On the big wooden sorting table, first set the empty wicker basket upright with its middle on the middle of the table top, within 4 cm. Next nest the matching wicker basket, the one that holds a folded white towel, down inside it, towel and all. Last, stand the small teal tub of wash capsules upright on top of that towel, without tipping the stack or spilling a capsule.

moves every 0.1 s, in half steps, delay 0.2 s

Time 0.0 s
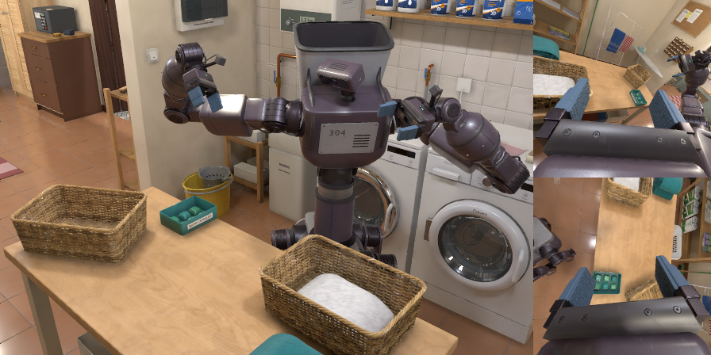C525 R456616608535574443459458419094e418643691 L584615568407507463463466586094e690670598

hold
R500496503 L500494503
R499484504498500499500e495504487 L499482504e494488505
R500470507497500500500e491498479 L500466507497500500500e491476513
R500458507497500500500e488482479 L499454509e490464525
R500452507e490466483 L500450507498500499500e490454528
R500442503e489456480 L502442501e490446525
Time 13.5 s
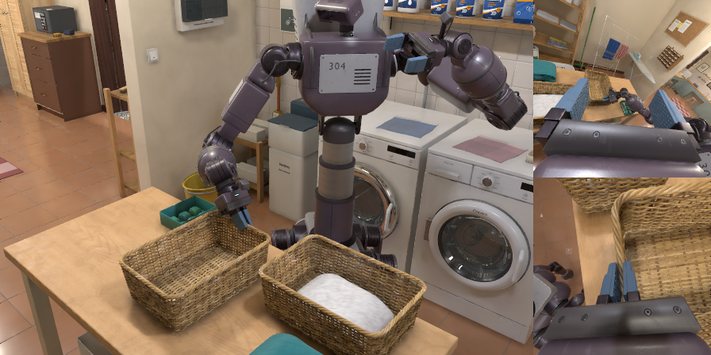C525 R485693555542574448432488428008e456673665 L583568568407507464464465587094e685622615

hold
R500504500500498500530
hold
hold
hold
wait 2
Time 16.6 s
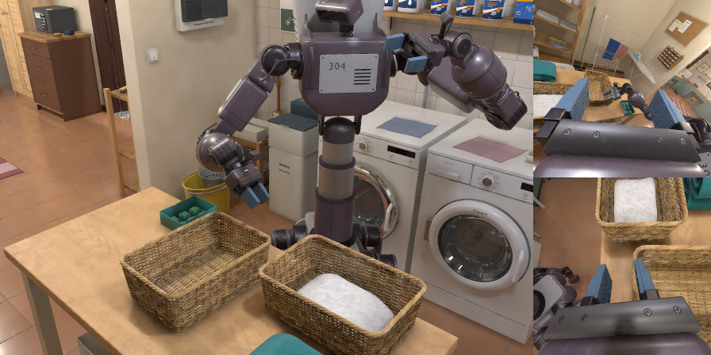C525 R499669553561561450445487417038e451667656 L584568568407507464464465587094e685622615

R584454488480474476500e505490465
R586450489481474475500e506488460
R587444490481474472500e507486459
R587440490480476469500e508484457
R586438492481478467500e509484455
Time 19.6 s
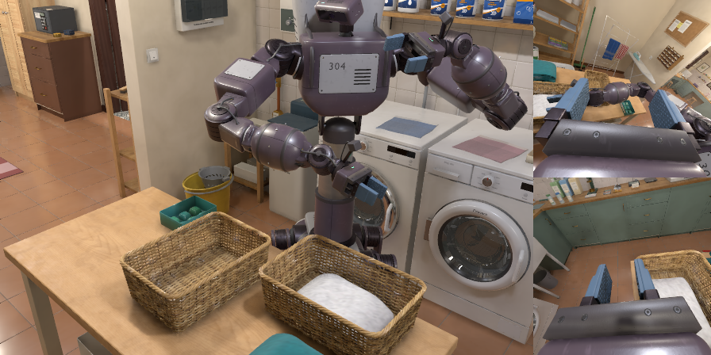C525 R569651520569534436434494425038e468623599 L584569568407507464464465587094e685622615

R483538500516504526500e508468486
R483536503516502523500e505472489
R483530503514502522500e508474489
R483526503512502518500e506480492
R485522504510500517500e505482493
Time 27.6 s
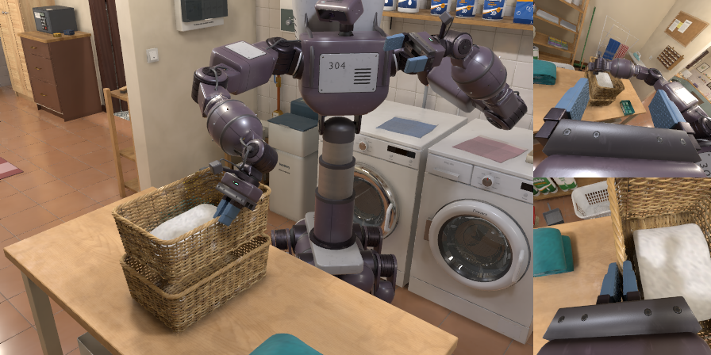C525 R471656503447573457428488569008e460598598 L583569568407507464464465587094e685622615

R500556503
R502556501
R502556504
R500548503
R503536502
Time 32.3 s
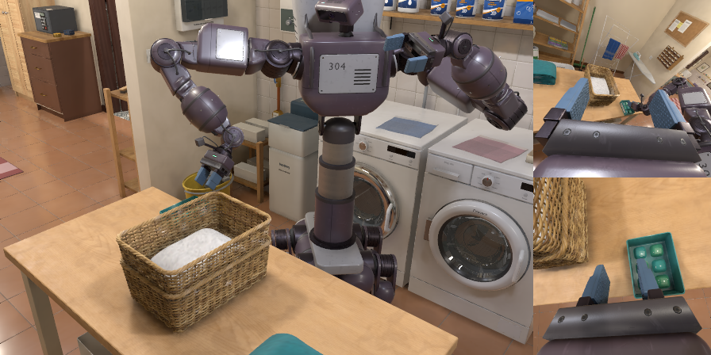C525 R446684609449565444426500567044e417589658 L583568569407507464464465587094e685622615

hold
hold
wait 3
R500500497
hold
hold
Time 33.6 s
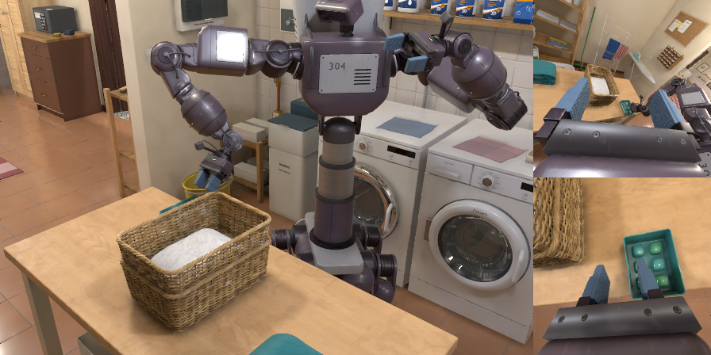C525 R445688608449566444426500567044e417592656 L584568569407507464464465587094e685622615

R477586477
R479578478502500497490
R484562484
R489544488
R496524495
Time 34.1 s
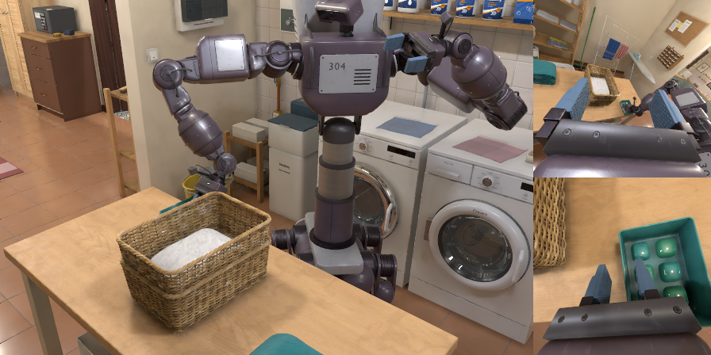C525 R440707603451568446426500567034e419604650 L583569568407507464464465587094e685622615

hold
hold
R500498500500500500466
hold
hold
hold
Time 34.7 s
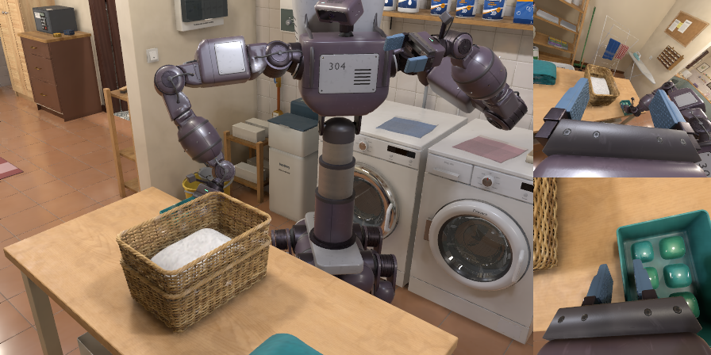C525 R439710602451568446426500567033e420607649 L584568568407507464464465587094e685622615

hold
hold
hold
hold
R500482500
R500460497
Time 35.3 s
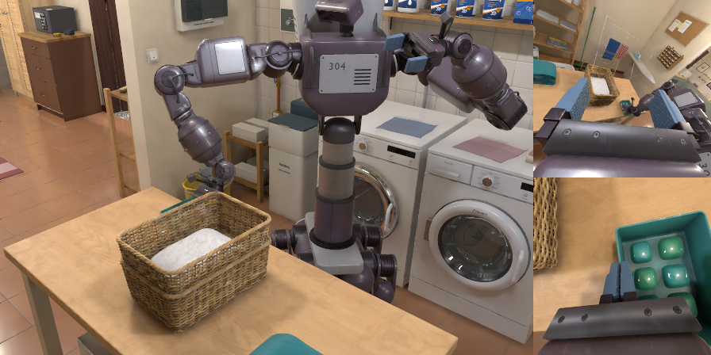C525 R439710602451568446426500567002e420607649 L584569568407507464464465587094e685622615

R500430490
R505412482499498502500
R511400464499494502500e495428514
R514398452502492501500e500428507
R516396443502492501500e503434507
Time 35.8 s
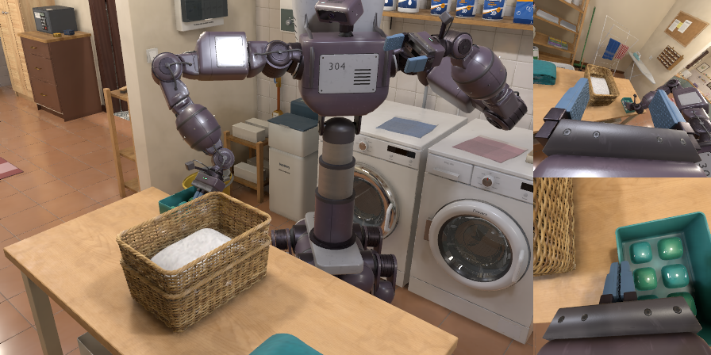C525 R440694599452568445425501566002e418594653 L583568568407507464464465587094e685622615

R517398441499494502500e501444513
R517398441499494502500
R518400437500492500500
R519404431500492500500
R521414422499490502500
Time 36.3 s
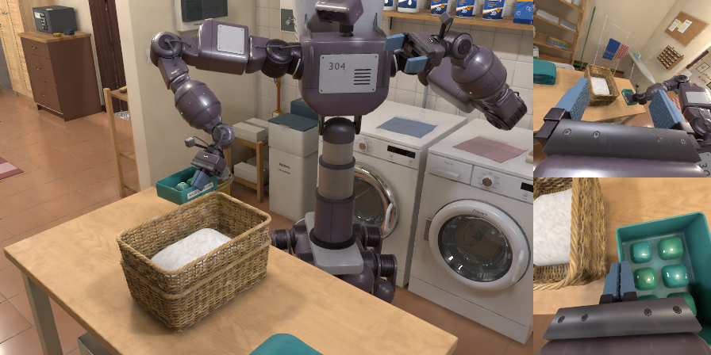C525 R444668584455569443421500562002e418580656 L583569568407507464464465587094e685622615

R526436408499490502500
R529458396499488502500
R534480389500488500500
R533490387500486500500
R534496385499486502500e531526417
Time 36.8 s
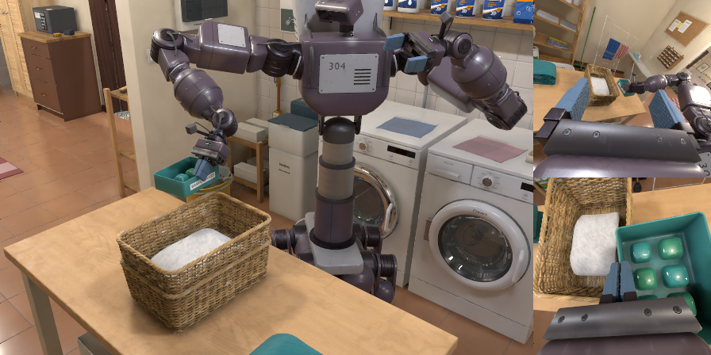C525 R451654561460568439416501555002e421580647 L583569568407507464464465587094e685622615

R534498385500488503500
R534500385500488503500
R532500388500488500500
R530500399500488500500
R526498411499490502500
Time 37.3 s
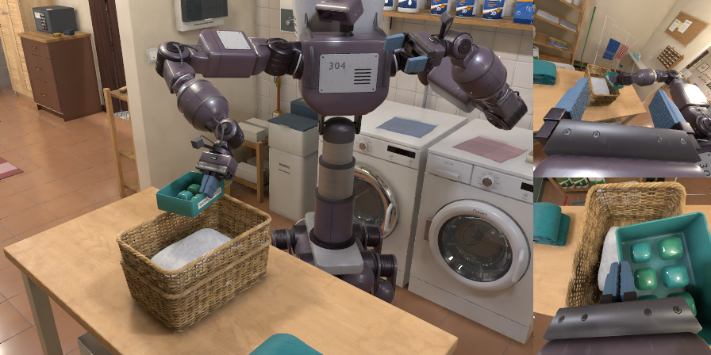C525 R459654532467569435411500545002e430587627 L584569568407507464464465587094e685622615

R520500433499492502500
R514498456
R505498479
hold
hold
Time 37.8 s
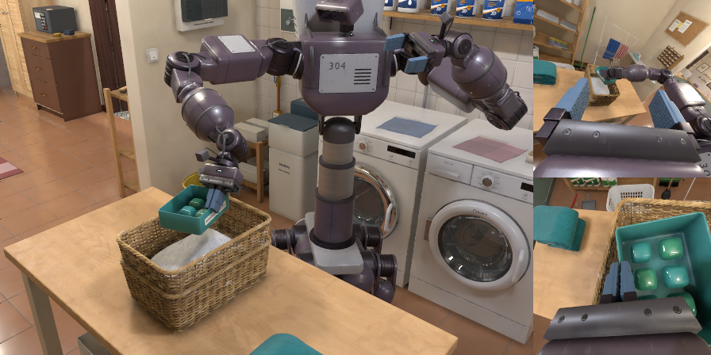C525 R464654516471568433408501540002e437590617 L583569568407507464464465587094e685622615

hold
R500500500
R500502500
R500514500500498503500
R499530502
R500546503
R500556500
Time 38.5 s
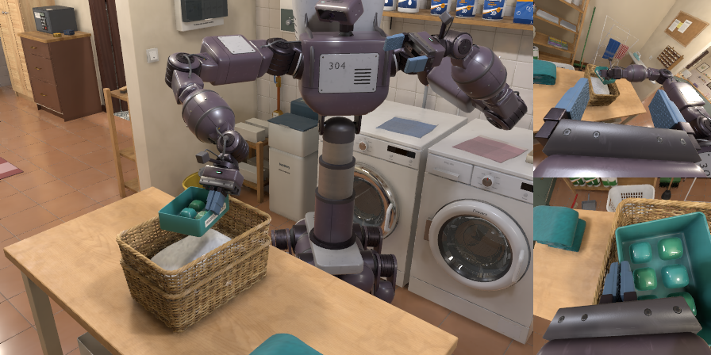C525 R464657516471568433408500539002e438592617 L583569568407507464464465587094e685622615

R500562500e513530485
R500562500
R502558501
R502552501
R500540503500502500500
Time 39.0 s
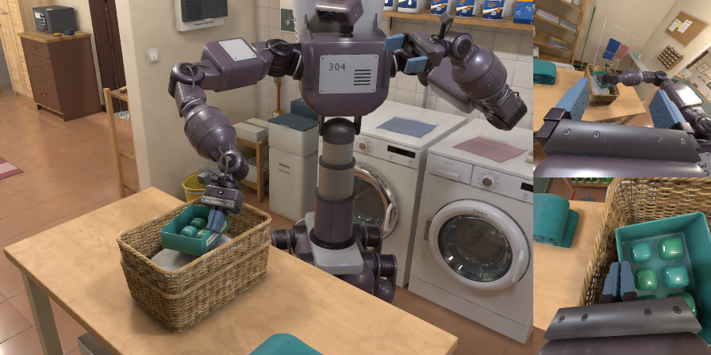C525 R464672516471568433408500539002e440599614 L583569568407507464464465587094e685622615

R499528502
hold
R500506500
hold
R500502500
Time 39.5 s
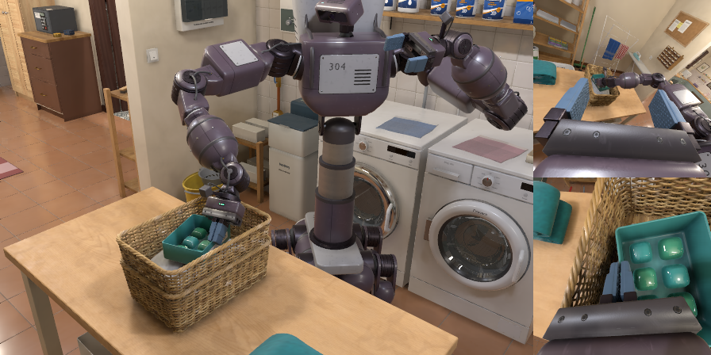C525 R464678516470569434408499540002e442603613 L584569568407507464464465587094e685622615

hold
R500502500498500499526
hold
hold
hold
hold
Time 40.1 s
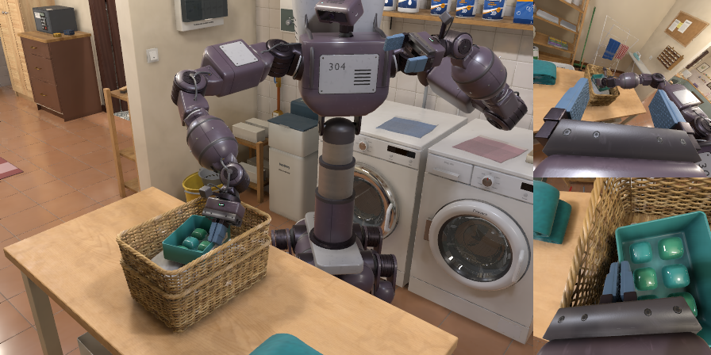C525 R464678516470569434408499540002e442603613 L584569568407507464464465587094e685622615

hold
hold
hold
R500488500
R502468504
R505442513
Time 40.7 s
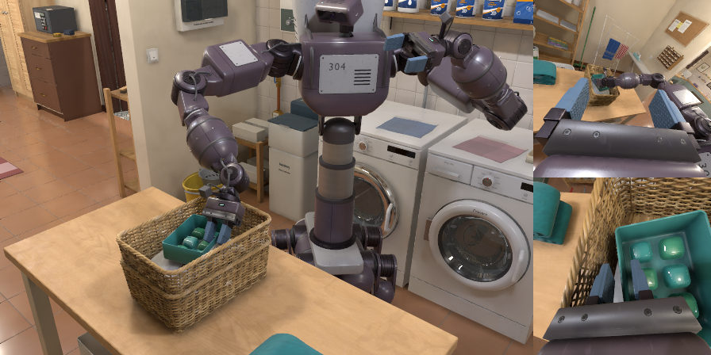C525 R464678516471568433408500540028e441603613 L583569568407507464464465587094e685622615

R511420530
R516412550
R525416572
R530428587
R532434593
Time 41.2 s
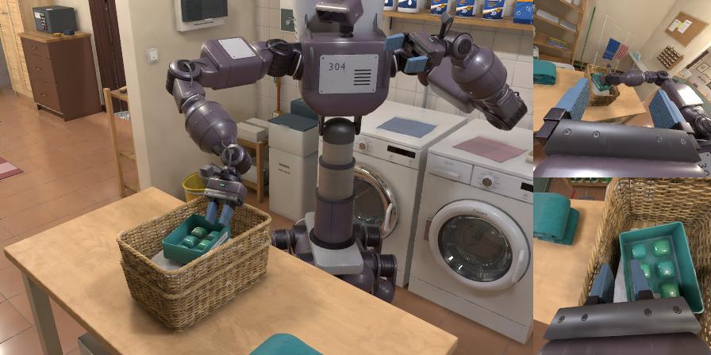C525 R466662524471568433408500540028e435592620 L584569568407507464464465587094e685622615

R529440594
R530444590
R526452574e482462536
R520464555
R511478532
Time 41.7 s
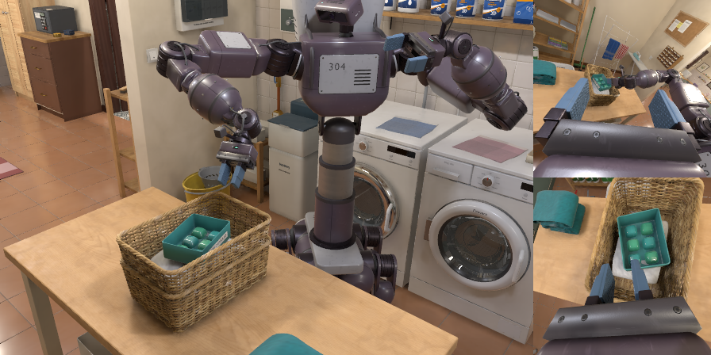C525 R474646546471568433408500540028e428582632 L583568568407507464464465587094e685622615

R505492513
hold
hold
hold
R500500500500498500500
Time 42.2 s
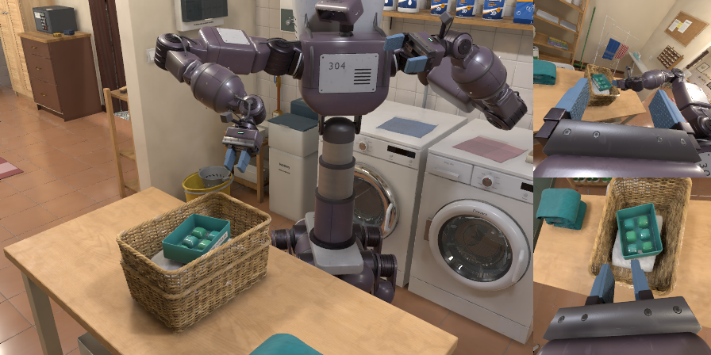C525 R476642552471568433408500540028e427579634 L583569568407507464464465587094e685622615

hold
hold
hold
hold
hold
hold
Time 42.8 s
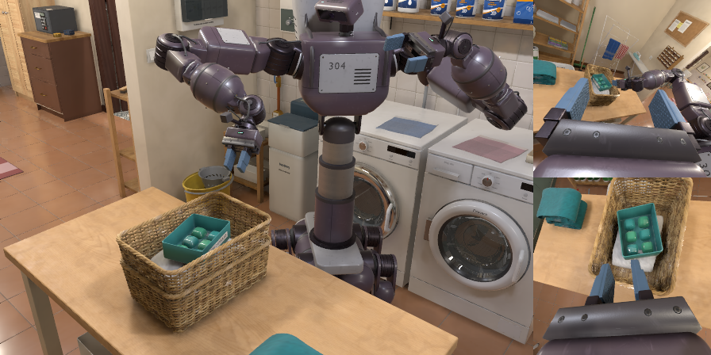C525 R476642552471568433408500539028e427579634 L584568568407507464464465587094e685622615

hold
hold
hold
hold
hold
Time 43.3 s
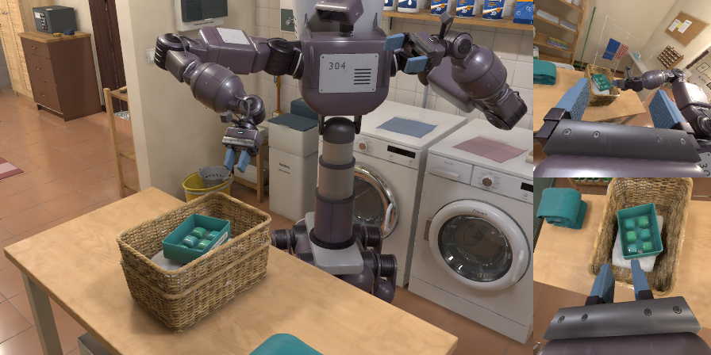C525 R476642552471568433408500539028e427579634 L584568568407507464464465587094e685622615

done
